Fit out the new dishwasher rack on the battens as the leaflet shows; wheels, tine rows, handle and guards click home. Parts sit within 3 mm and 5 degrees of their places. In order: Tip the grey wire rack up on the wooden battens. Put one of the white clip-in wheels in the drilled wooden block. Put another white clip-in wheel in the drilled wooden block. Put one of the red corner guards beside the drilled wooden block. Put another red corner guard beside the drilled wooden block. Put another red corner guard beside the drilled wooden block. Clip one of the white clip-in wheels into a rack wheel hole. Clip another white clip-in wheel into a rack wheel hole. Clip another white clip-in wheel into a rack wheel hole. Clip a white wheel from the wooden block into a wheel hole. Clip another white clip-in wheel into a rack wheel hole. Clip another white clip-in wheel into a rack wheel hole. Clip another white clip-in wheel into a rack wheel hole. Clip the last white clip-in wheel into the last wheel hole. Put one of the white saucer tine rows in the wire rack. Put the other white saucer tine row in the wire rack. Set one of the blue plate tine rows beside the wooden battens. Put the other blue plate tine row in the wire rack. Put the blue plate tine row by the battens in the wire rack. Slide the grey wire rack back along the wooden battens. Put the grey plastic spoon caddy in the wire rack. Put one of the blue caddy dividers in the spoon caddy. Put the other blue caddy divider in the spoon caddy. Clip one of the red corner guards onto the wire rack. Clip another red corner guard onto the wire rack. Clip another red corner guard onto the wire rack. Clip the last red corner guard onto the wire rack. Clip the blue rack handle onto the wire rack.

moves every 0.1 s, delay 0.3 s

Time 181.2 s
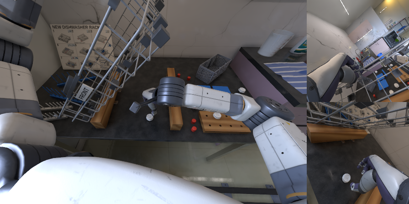C551 R496603321500600500452500588033t515513624i515580625m506543574r490540566l479539559e590574296 L488509359561579499421561502000t515457623i523451625m506455622r490457556l478458551e397538319

hold
hold
hold
hold
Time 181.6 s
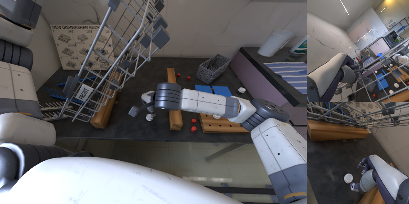C551 R495606321500600500452500588033t515513624i515580625m506543574r490540566l479539559e589576295 L488509359561579499421561502000t515457623i523452625m506455622r490457556l478458551e397538319

R501505499
R501511499
R501518499
R501521499
R501522499
R501518500
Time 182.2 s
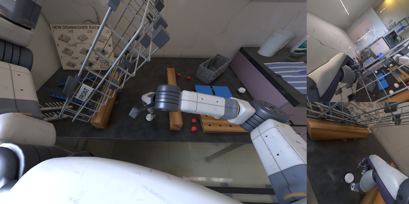C551 R495609321500600500452500588033t515513624i515580625m506543574r490540566l479539559e589578295 L488509359561579499421561502000t515457623i523452625m506455622r490457556l478458551e397538319

R501513499500500500500
R501508499
R501504499
hold
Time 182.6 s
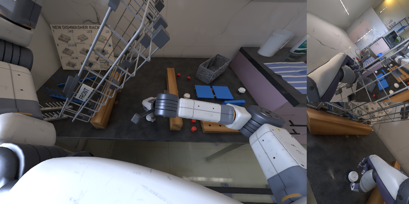C551 R495618322500600500452500588033t515513624i515580625m506543574r490540566l479539559e590583292 L488509359561579499421561502000t515457623i523452625m506455622r490457556l478458551e397538319

hold
Rt500506500i500495500
hold
Ri500495500
Rt500504500i500495500
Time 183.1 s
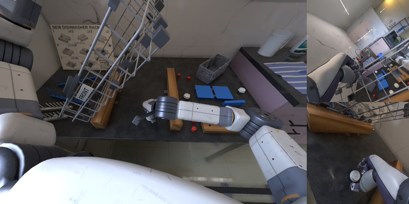C551 R495620322500600500452500588033t515513624i515580625m506543574r490540566l479539559e590584292 L488509359561579499421561502000t515457623i523452625m506455622r490457556l478458551e397538319

Rt500504500i500495500
Ri500495500
Rt500504500i500495500
Rt500504500i500495500
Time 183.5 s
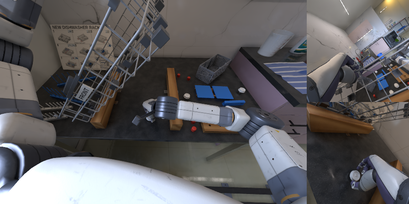C551 R495620322500600500452500588024t515519624i515574625m506543574r490540566l479539559e590584292 L488509359561579499421561502000t515457623i523452625m506455622r490457556l478458551e397538319

Rt500501500i500499500
Rt500504499i501495499
Rt500510498i501489497m500500497r500500497l500500498
Rt501514497i502485496l501500497
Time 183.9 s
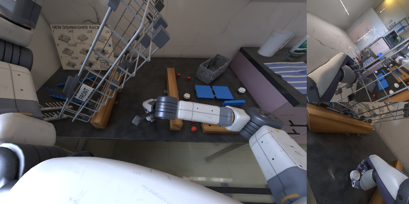C551 R495620322500600500452500588018t515523625i515569626m506543574r490540566l479539559e590584292 L488509359561579499421561502000t515457623i523452625m506455622r490457556l478458551e397538319

Rm500500497r500500497
Rt501515497m500500497r500500497l501501497
Rm500500497r500500497
Rm500500497r500500497l500500498
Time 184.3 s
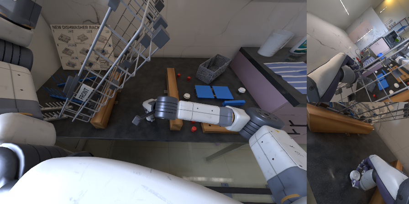C551 R495620322500600500452500588017t515524624i516567625m506544571r490540563l479539557e590584292 L488509359561579499421561502000t515457623i523452625m506455622r490457556l478458551e397538319

Rt502515496m500500497r500500497l500500498
R501498499
R501495499m500500497r500501497l500501498
R501488499
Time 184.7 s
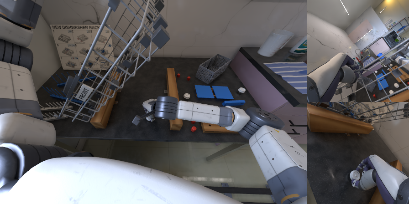C551 R495620322500600500452500588016t515524624i516567625m506544568r490540560l479540554e590584292 L488509359561579499421561502000t515457623i523452625m506455622r490457556l478458551e397538319

R501479499
R505472498m500501498r500501499l500501499
R513468497e511480503
R524467496
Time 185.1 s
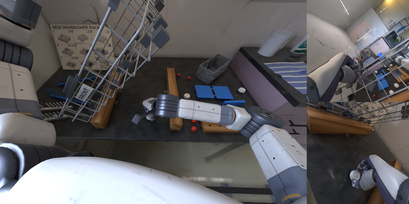C551 R495617322500600500452500588016t515524624i516568625m506544565r490541557l479541552e590583292 L488509359561579499421561502000t515457623i523452625m506455622r490457556l478458551e397538319

R535468495t502514497r499501499
R542472494501500500500
R545474493
R547481493
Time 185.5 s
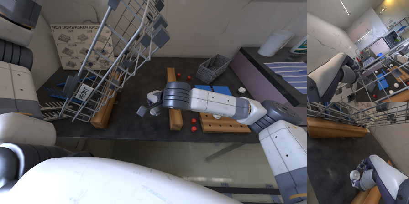C551 R503603321500600500452500588017t515524624i516568625m506545563r490542557l478541551e594575293 L488509359561579499421561502000t515457623i523452625m506455622r490457556l478458551e397538319

R548490493500500499500
R550499492501500499500
R551505492e539498452
R551509492e537498447
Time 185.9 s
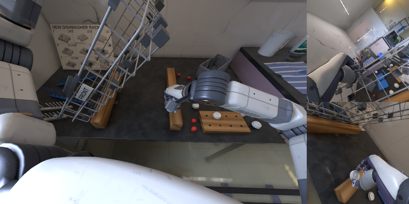C551 R522594318500600501452499588017t515524624i516567625m506545563r490542556l478541551e611570283 L488509359561579499421561502000t515457623i523452625m506455622r490457556l478458551e397538319

R552510492e532496444
R552510492501500500500e527495442
R552510492e523492441
R551510492e518490443
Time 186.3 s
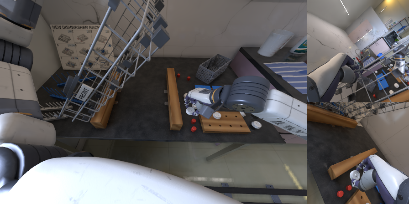C551 R544597316501600502452498588017t515524624i516567625m506545563r490542556l478541551e628569263 L488509359561579499421561502000t515457623i523452625m506455622r490457556l478458551e397538319

R552510493e514486445
R552510493501500499500
R552510492
R549510493501500500500t503515497i501487497r500501500
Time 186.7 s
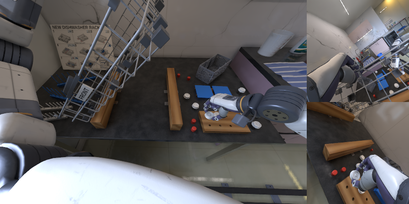C551 R566601313501600503452498587017t515524624i516567625m506545563r490542556l478541551e638566238 L488509359561579499421561502000t515457623i523452625m506455622r490457556l478458551e397538319

R545511493
R536512494501500500500
R523514496
R512513498
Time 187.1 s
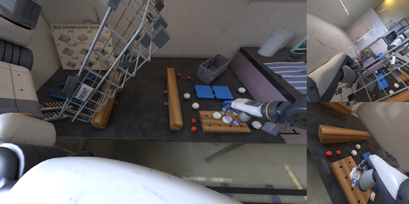C551 R585605311501600504452497587017t516524624i516568625m506545563r490542556l478541551e641560218 L488509359561579499421561502000t515457623i523452625m506455622r490457556l478458551e397538319

R505510499t500513497i502485496
R501506499
hold
hold
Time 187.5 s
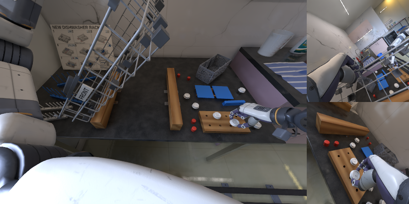C551 R597611309501600505452496587016t517525624i515568626m506545563r490543556l478541551e641557211 L488509359561579499421561502000t515457623i523452625m506455622r490457556l478458551e397538319

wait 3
R500501499
R501502498501500499500
R501504498
R501504498502500500500
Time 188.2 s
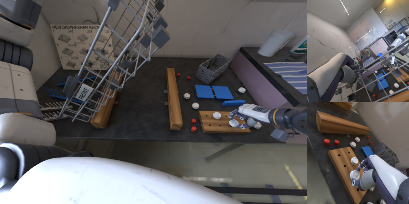C551 R597612309501600505452496587016t516525624i515568625m506545563r490543556l478541551e641557211 L488509359561579499421561502000t515457623i523452625m506455622r490457556l478458551e397538319

R501505499502500500500
R501505498
R500505499
R500505499
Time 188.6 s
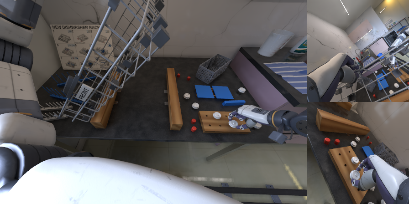C551 R597614309502600507452495587016t516525624i515568625m506545563r490543556l478541551e640557210 L488509359561579499421561502000t515457623i523452625m506455622r490457556l478458551e397538319

R501506499
R501506499t500514496
R501505499
R500504499
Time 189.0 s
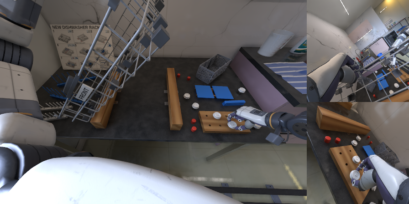C551 R597616309502600507452495587016t516525624i515568625m506545563r490543556l478541551e640558210 L488509359561579499421561502000t515457623i523452625m506455622r490457556l478458551e397538319

hold
Rt500510498i501489497
Rt500503499i500496499
Rt500499500i500501500
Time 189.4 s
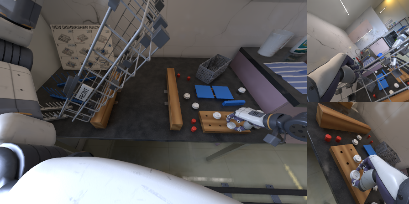C551 R597618309502600507452495587016t515525624i515568625m506545563r490543556l478541551e640558210 L488509359561579499421561502000t515457623i523452625m506455622r490457556l478458551e397538319

Rt501497500i501503500
Rt501495500i501505500
Rt500492500i500508500m500499505r500498503l500499501
R501500499t500495500i500506500m500498507r500499503l501498505
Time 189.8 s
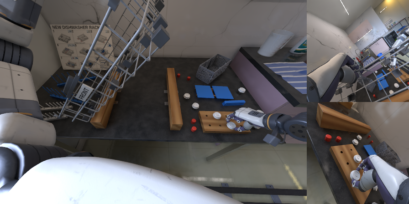C551 R597618309502600507452495587019t515523624i515570625m506545563r490543556l478541551e640558210 L488509359561579499421561502000t515457623i523452625m506455622r490457556l478458551e397538319

Rm500498507r500498507l500499504
Rm500500506l500499503
Rm500501504r500500504l500500502
Ri500499500m500501503r500500502
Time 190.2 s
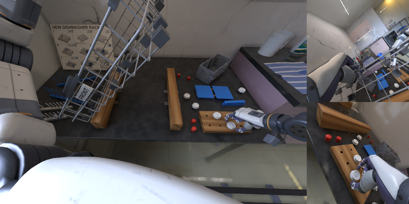C551 R597618309502600507451495587028t515517624i515577625m506543569r490542559l478540554e640558210 L488509359561579499421561502000t515457623i523452625m506455622r490457556l478458551e397538319

Rr500500502l501500502
hold
Rt499500500l500500502
R500497499r500500501l500500502
R500493499
R501486499
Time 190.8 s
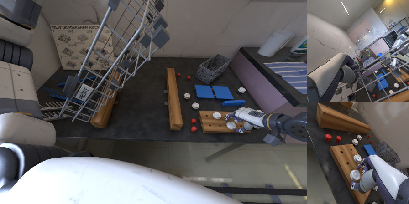C551 R597618309502600507452495587029t516516624i515577625m506543574r490541565l478540558e640558210 L488509359561579499421561502000t515457623i523452625m506455622r490457556l478458551e397538319

R500481499
R493477500500499500500t501505500i500495500r500500499l501500499
R485476502499498500500t500503500i499498500r500499500l501500500
R473481504499495500500t500505500i500495499r500500499
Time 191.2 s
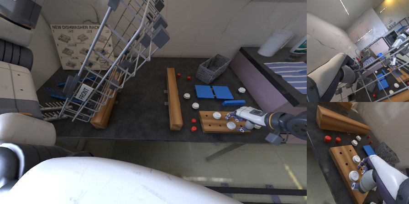C551 R597615309502600507452495587029t515516624i515577625m506543574r490541566l478539560e640558210 L488509359561579499421561502000t515457623i523452625m506455622r490457556l478458551e397538319

R462487506498493501500t500500501i500501500r500500501
R455492508498492501500e499513540
R452495509498492500500t500499500
R451495509498492500500
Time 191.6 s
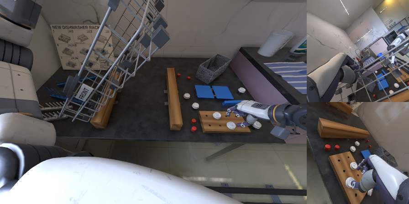C551 R592607310502600507450495586024t515519624i515574625m506543574r490540566l479539559e641559214 L488509359561579499421561502000t515457623i523452625m506455622r490457556l478458551e397538319

R452496508497492501500
R457499507498492501500
R465504506498493501500
R477510503499496501500
